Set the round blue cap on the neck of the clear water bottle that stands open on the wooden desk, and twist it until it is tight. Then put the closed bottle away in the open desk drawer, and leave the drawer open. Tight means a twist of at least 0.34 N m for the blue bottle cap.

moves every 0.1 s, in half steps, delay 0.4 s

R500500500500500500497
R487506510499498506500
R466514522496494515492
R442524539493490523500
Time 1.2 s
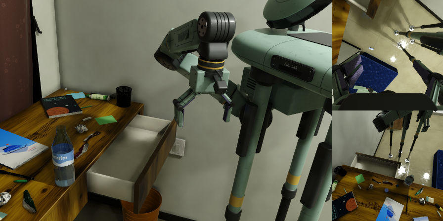C525 R532589431500600500597500524120e511566510

R423532550492488531493e510524583
R416536554492488535500e522522596
R414538559494486535493e526528598
R414540559496486533500e527538593
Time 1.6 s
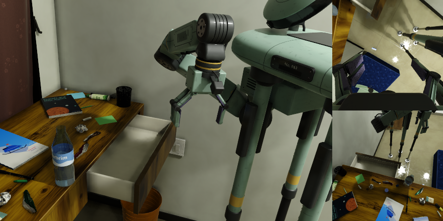C525 R529591433495600498596505526114e511567513

R414540559498488531493e540528594
R416538556499488528500e545526589
R416538558501488526493
R414542559503488524500
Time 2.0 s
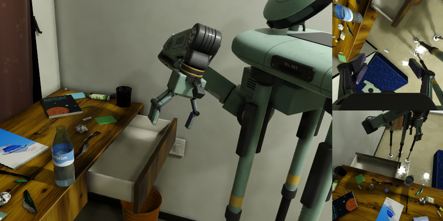C525 R510599446470595490588532535102e514573532

R414544557505488522493
R418542556506490519500
R418542558508490517494
R418544556510490515500
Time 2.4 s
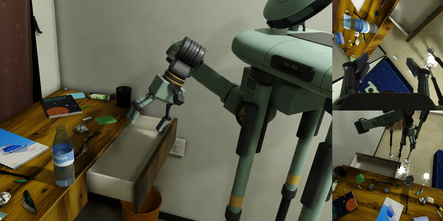C525 R492608458453587487577548543092e522580550

R416546556512492513493e519544526
R418546556513492508500e515542520
R418546558515492506493
R418548558515492504500
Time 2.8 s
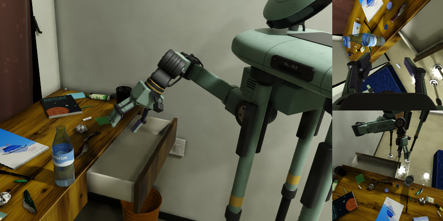C525 R474617470443581486566555551083e528592562

R416548558516492502494
R420548556516492500500
R420550556518494498494
R422548554518494498500
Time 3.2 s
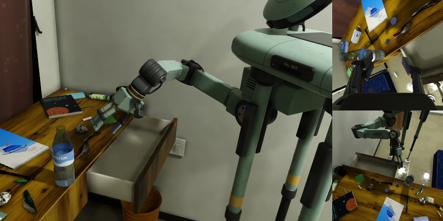C525 R457626482439579491559553561073e532600567

R425544549518494498497e482510486
R442536539514494498500e484512488
R455526530510496499500
R474514517
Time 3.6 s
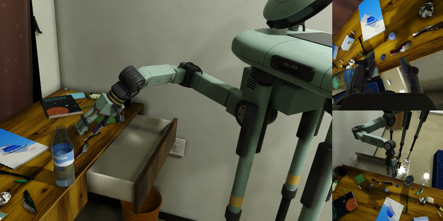C525 R440637494440580497556544570064e532603567

R491506505
R498502500500500500500
hold
hold
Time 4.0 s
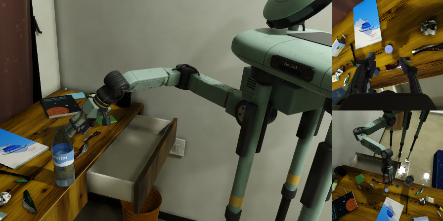C525 R429643502441581502554537576062e529605564

R496504498501498494500
R490510499504494485497
R480516500505490475500
R474520505506488469496
R472524503506486465500
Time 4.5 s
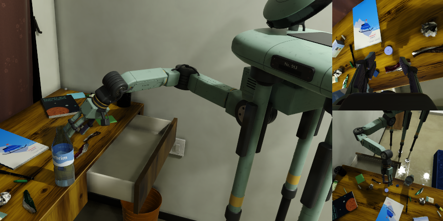C525 R428644503441581502554537576062e528605564

R472524501506484465500
R470524502504484463500
R470524504504484465495
R472526503502484468500
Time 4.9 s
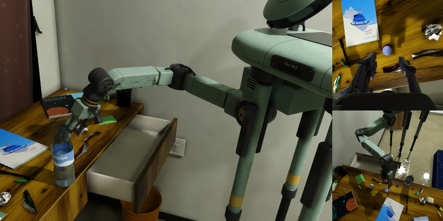C525 R424647503458591502553524581058e522603558

R476532503502486469494
R484538502501490476500
R490540501502494482500
R496530502
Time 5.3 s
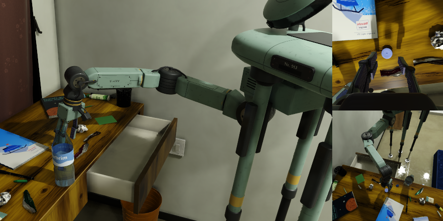C525 R418653503483599500547508588053e511602543

R498512500502500498500
hold
R500500500500500500460
R500500500500500500460
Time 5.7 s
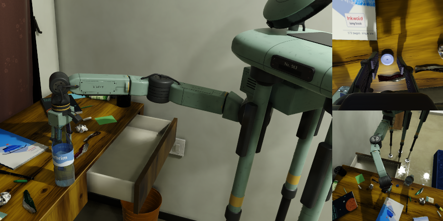C525 R415660504500600500541500591048e503605525

R500500500500502500460
R500500500500502500460
R500500500500500500462
hold
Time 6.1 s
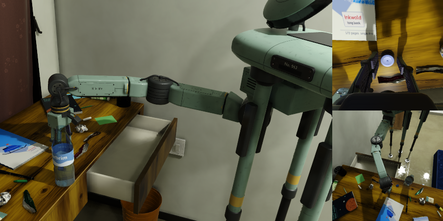C525 R415661504500600500541500591048e502605523

hold
hold
R502472500
R503440496500498502500
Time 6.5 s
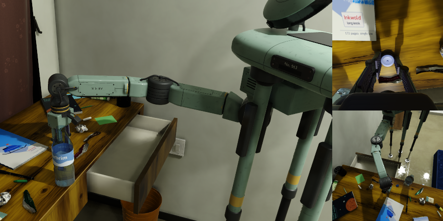C525 R415661504500600500542500591033e502605523

R506410483500494502500
R512400466500488502500
R512398452498482502500
R514398446498480502500
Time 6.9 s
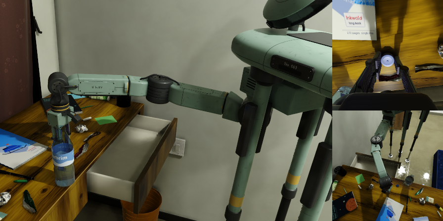C525 R415658504500600500542500591033e502604523

R515402444500478502500
R515402440500478502500
R515404438500478502500
R514408434500478504500
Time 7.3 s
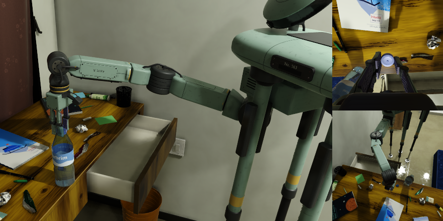C525 R417637496498600499533501595033e503594522

R515422424500480504500
R516436412500480504500
R515460406500482502500
R513476408500484502500
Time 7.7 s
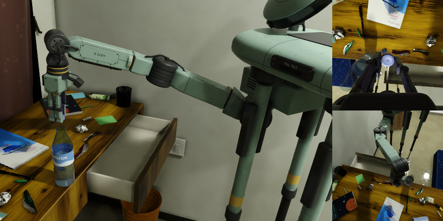C525 R420616483496600499517501599033e504584513

R510492428500490502500
R506498451500494502500
R503500475
hold
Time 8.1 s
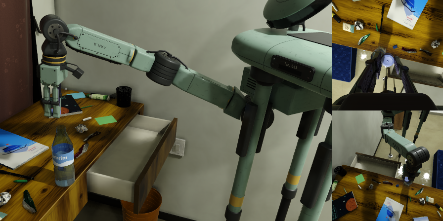C525 R423604465494600498503502600033e505577500

hold
hold
hold
R514508500502500496500
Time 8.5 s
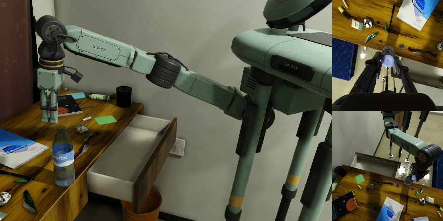C525 R425604456493600499499501600033e505576492

R530514500503500490500
R531514502503500490500
R522510501501500492500
R514512498
R504514500
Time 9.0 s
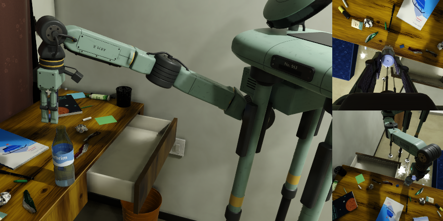C525 R426604456494600499499501600033e505576493

R500516500
R500514500
R500510500
R500510500
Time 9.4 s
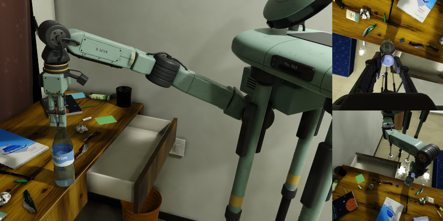C525 R430606456499600500499500600033e504578498

R500512500
R500512500
R500508500
hold
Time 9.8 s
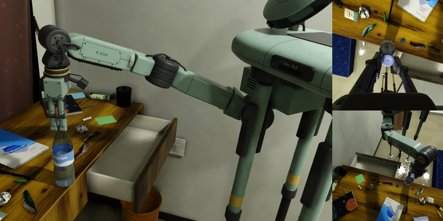C525 R431610456500600500499500600033e504579499

hold
R498508500500548498500
R498510500500598498500
R498510500500622500500
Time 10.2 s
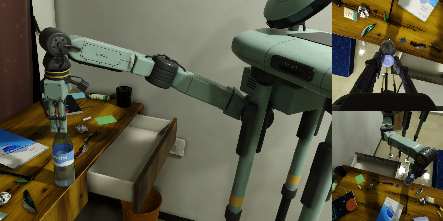C525 R431611456500600500499500600033e503580500

R498512500500624500500
R498512500500622500500e496510502
R498514500500624498500
R498516502500624498500
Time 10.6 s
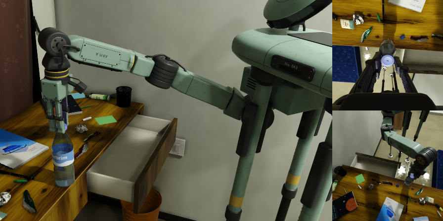C525 R431611456500600500531500595033e503580500

R498516502502624500500
R498518500502622500500
R498520500502624498500
R498520502500626498500
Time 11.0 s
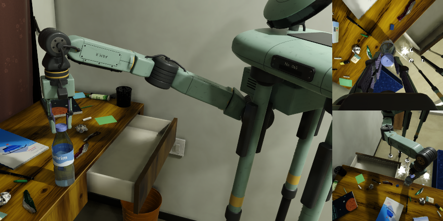C525 R431611456500600500594500535033e503580500

R498522502502622498500
R498522502502622498500
R500524500502624498500
R500526502502624498500
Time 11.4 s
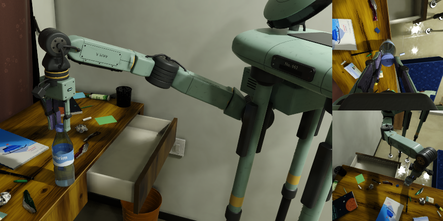C525 R431611455500600500586500449033e504580500

R498526502502622498500
R498528500502624498500
R498528500502626498500
R498528500502622498500
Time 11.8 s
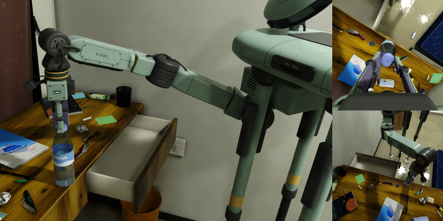C525 R430612456500600500526500403033e504579500

R498528500500612498500
R500528500500576498500
hold
R498528498502506496500
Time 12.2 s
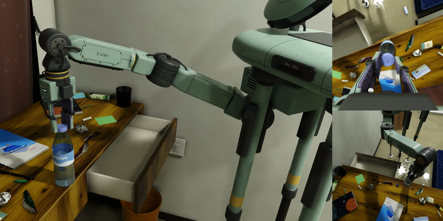C525 R431612456499600500432500427033e504578500

hold
hold
R498514500500502498500
R500504498500502500515
